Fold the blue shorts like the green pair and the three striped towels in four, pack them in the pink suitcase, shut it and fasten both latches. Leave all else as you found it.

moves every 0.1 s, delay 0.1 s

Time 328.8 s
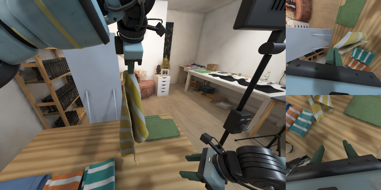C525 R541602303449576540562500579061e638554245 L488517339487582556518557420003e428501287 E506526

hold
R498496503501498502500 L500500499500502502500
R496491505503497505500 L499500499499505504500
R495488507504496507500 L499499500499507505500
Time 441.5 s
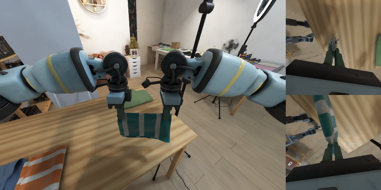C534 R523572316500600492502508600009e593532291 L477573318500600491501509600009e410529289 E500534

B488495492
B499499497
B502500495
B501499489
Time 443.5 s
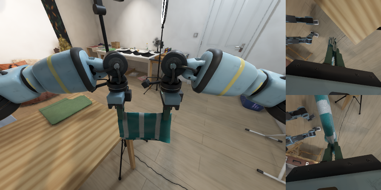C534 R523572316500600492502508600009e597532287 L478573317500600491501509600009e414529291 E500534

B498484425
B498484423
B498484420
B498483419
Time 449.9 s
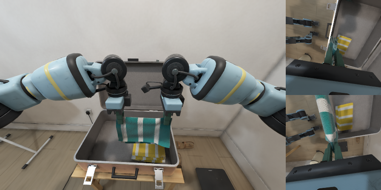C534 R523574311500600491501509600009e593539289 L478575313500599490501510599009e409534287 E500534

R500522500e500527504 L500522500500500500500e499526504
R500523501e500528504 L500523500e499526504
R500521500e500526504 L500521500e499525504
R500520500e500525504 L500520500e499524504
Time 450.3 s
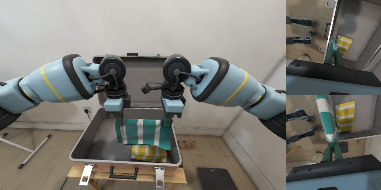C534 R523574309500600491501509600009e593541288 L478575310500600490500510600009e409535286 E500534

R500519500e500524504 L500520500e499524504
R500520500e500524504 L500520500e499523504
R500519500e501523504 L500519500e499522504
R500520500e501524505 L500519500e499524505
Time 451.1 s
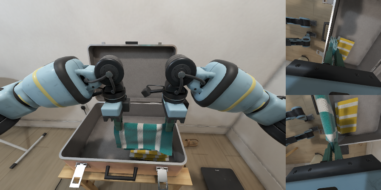C534 R523573303500600491501509600009e593544286 L478574304500599490500510599009e408538284 E500534

Re498512504 L500504499e501512503
R500500499 L500500499
hold
hold
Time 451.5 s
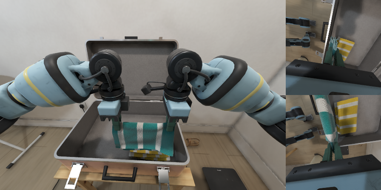C534 R523569301500600492501508600009e592544286 L478570302500600491500509600009e408537284 E500535

hold
hold
hold
R506514504499500500500e509499497 L505514503498501500500e503498501
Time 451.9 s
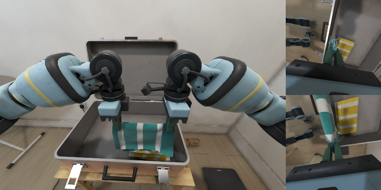C534 R523570301500600491501509600009e592544286 L478570302500600491501509600009e408537284 E500534

R511528507497500500500e516497494 L511528507496501500500e507496502
R514534509496501500500e517496493 L514534509496501500500e511499504
R514533508496501500500e515496493 L513533509497501500500e513506505
R514533508496501500500e512504494 L512533508496500500500
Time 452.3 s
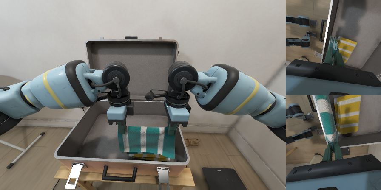C534 R527581304500599487501513599009e599543283 L482581305500599486501514599009e413538285 E500534

R513532508496501500500e507512496 L512532507496500500500
R508530505494500500500e502516498 L508531505495501500500
R503527502493500500500e498515500 L502528501493501500500
R500526500493501500500 L500525500493500500500
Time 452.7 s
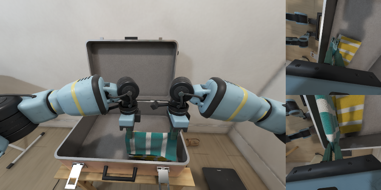C534 R531594307500598480501520598009e600549282 L486595308500598480501520598009e418545287 E500534

R500525500493501500500 L500525500493500501500
R500521503494500500500 L500521503494500501500
R500517506495500500500 L500517506494500500500
R500515508495500500500 L500515507495500500500
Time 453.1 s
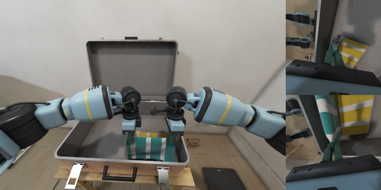C534 R531603307499596472502528596009e598553283 L486604309499596471501529596009e420549287 E500534

R501515509495500500500 L500515508495500500500
R501516513 L500516512
R501516517 L500516517
R501516519 L500516519
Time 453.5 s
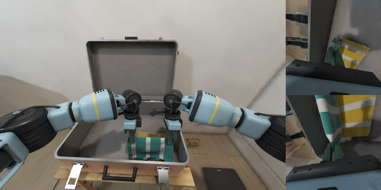C534 R532610312499594467502533594009e594556284 L486611313500594465501535594009e424553287 E500534

R501516519 L500516519
R501515516 L501516516
R501514514 L501515513
R501514513 L500514512
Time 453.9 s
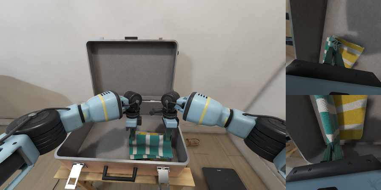C534 R532617320499594467502533594009e588559285 L486618321500594465501535594009e432557288 E500534

R500515512 L500514512
R500515512 L500514512
R501514512 L500515512
R501515511 L500516511
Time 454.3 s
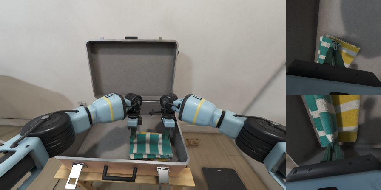C534 R532623325499594467502533594009e584561286 L486624326500594466501534594009e437559288 E500534

R501517510 L500517510
R501519510 L501518509
R500517510 L501516509
R500510506 L500510506
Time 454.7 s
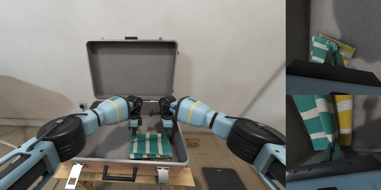C534 R532631330499594467502533594009e576564287 L487632331500594466501534594009e449563286 E500534

hold
R501501500
hold
L500501500
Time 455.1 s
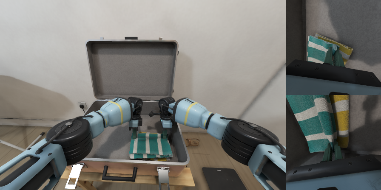C534 R532632331499594467502533594009e575565287 L487633332500594466501534594009e450563286 E500534

R500501504503500500500 L500501504503500500500
R500502509506500499500 L500502508506501500500
R501502511507500499500 L500502510507501500500
R500502510507500500500 L500503510507500500500
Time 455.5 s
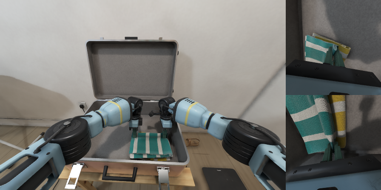C534 R532633334500596472502528596009e576564287 L487634334500596471501529596009e449563286 E500534

R500501507505500500500 L500502507505500500500
hold
R500500501501500500500
hold
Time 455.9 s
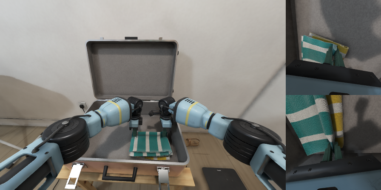C534 R532633336500597477502523597009e577564287 L487634336499597476501524597009e447563286 E500534

hold
hold
hold
L499501500
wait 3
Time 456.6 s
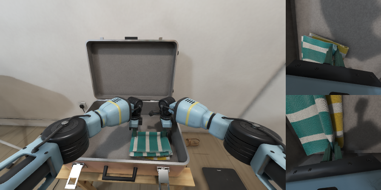C534 R532633336499597477502523597009e577564287 L486635336500597476501524597009e447563286 E500534

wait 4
R500499503506500500523 L500499504506500500523
R501499507510500500500 L500499508510500499500
R501498510511500499500 L500498510512500499500
R500498511511500499500 L501498511511500499500
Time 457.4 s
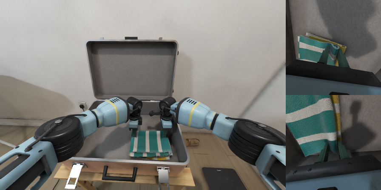C534 R532633338500599486502514599032e580564286 L486634339500599485501515599032e443562287 E500534

R500498511511500500500 L501498512510500500500
R501499511510500500500 L501499512510500500500
R500499512510500500500 L501500511510500499500
R500496510509500500500 L500497510509500499500
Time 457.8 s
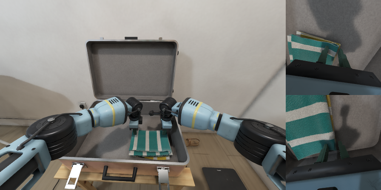C534 R532632343500600504502496600032e584563285 L487634344500600503501497600032e437560287 E500534

R500484503505500500500 L500484503505500500500
R500471495501500500500 L499470496501500500500
R500464491498500500500 L499463492498500500500
R500463490497500500500 L499463491
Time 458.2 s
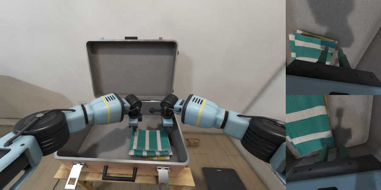C534 R532624343500600508502492600032e588559285 L486625344500600507501493600032e433557288 E500534

R500463491497500500500 L500464491497500500500
R500466491e506481501 L499467491
R499479494498500500500 L500479494498500500500
R500493498 L500493498
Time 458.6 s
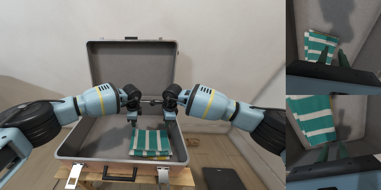C534 R532608339500600504502496600032e591551286 L486610340501600504501496600032e428548289 E500534

hold
hold
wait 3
L501500499
hold
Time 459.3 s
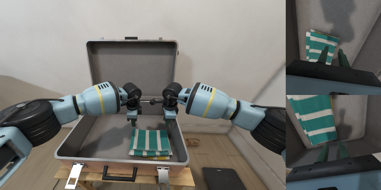C534 R532608339500600504502496600032e591551286 L486610340501600503501497600032e429548289 E500534

hold
hold
R500498500 L500498501
R500494500e500496499 L500493500e501494499
R500487500501500500500e499490497 L500487500e502489497
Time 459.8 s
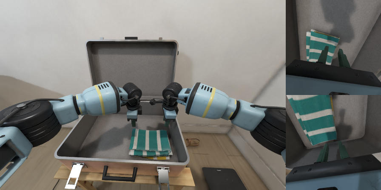C534 R532608339500600504502496600032e591550286 L487609340501600503501497600032e429547288 E500535

R500481500e497485496 L500482500501500500500e503484495
R500478500e496481495 L500478500e504482494
R500475500e496478496 L500474500e505479495
R500474500e496477496 L500474500e504479495
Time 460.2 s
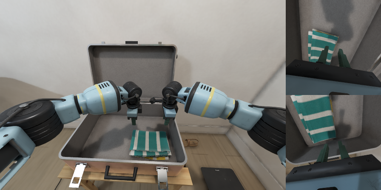C534 R532608342500600505502495600032e590551287 L487609343501600504501496600032e430548289 E500534

R500476500e496478496 L500475500e504479495
R500478500e496479496 L500478500e505479495
R500478500e497478496 L500478500e505478496
R500478500e497478497 L500478500e504479496
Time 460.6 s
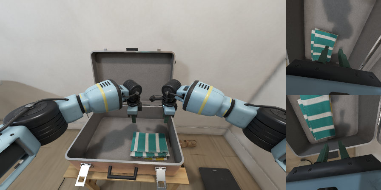C534 R532607345500600504502496600032e588553288 L487609346501600504501496600032e431550291 E500534

R500478501e497479497 L500479500e504480496
R500479500e497480497 L500479500e504480496
R500479500e497479497 L500478501e504479497
R500479500e497479498 L500479500e504480497
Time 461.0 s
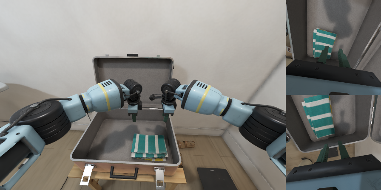C534 R532608348500600504502496600032e587553290 L487609348501600504501496600032e433550292 E500534

R500480500e497480498 L500480500e504481497
R500479501e497480498 L500479500e503480497
R500479501e498480498 L500479500e503480497
R500480500e498480498 L500481500e504481497
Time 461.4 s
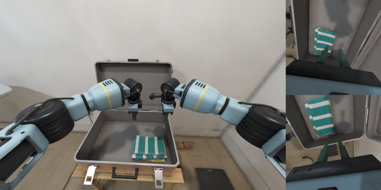C534 R532607350500600504502496600032e585552291 L487608351501600504501496600032e435550293 E500534

R500481499e498480497 L500481500e504481497
R500481500e497480497 L500481500e504480497
R500484500e496481497 L500484500e505482496
R500491500e496487498 L500491499e505488497
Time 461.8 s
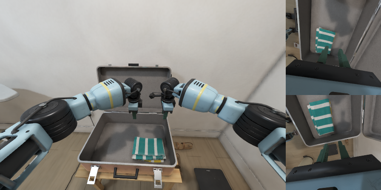C534 R532609353500600504502496600032e584553293 L486610354501600504501496600032e436551294 E500534

R500497500 L500497499499500500500
R500501499
hold
hold
